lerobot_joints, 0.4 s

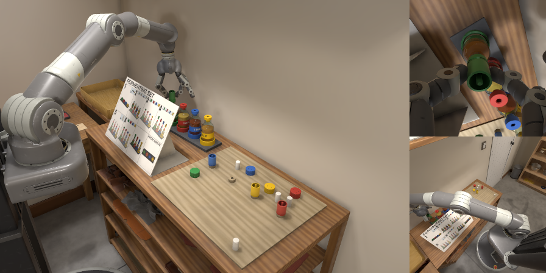R joints -45 61 -6 49 -20 82 31, 620 494 179, 4 -1 -100, 97 -24 4, 24, tips 0 -24 175, 30 94 176, 0 24 177, -30 95 177. Torso joints 810. Base. Camera 140 -897 796, 37 78 -50, 91 -42 1
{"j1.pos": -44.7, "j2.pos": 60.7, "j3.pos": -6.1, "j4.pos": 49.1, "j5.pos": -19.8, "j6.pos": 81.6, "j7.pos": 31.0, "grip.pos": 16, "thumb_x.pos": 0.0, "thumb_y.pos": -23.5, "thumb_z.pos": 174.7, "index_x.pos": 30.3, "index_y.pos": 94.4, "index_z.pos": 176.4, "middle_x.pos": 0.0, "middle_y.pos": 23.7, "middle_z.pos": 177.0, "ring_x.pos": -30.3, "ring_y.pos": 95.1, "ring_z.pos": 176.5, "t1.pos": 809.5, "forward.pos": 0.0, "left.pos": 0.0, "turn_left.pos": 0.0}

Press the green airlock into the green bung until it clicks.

{"j1.pos": -44.6, "j2.pos": 60.3, "j3.pos": -5.9, "j4.pos": 49.7, "j5.pos": -19.9, "j6.pos": 81.3, "j7.pos": 30.3, "grip.pos": 17, "thumb_x.pos": 0.0, "thumb_y.pos": -25.4, "thumb_z.pos": 174.8, "index_x.pos": 30.3, "index_y.pos": 94.9, "index_z.pos": 176.1, "middle_x.pos": 0.0, "middle_y.pos": 25.6, "middle_z.pos": 177.3, "ring_x.pos": -30.3, "ring_y.pos": 94.7, "ring_z.pos": 176.7, "t1.pos": 809.5, "forward.pos": 0.0, "left.pos": 0.0, "turn_left.pos": 0.0}
